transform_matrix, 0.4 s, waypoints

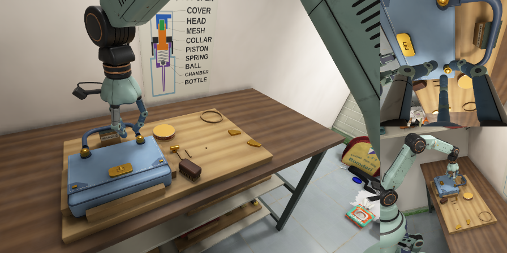R 480 221 152, 0 0 -100, 82 -58 0, 27, tips 0 -22 147, 18 10 147, -18 11 147. Base. Camera 12 278 462, 73 -40 -56, -45 -89 4
matrix: 0.576 0.817 -0.002 0.480 0.817 -0.576 0.003 0.221 0.001 -0.004 -1.000 0.152; gripper: 0.027; thumb: 0.000 -0.022 0.147; index: 0.018 0.010 0.147; middle: -0.018 0.011 0.147
base: 0.000 0.000 0.000

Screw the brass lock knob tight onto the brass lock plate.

matrix: -0.253 0.967 -0.004 0.475 0.967 0.253 0.003 0.158 0.004 -0.003 -1.000 0.140
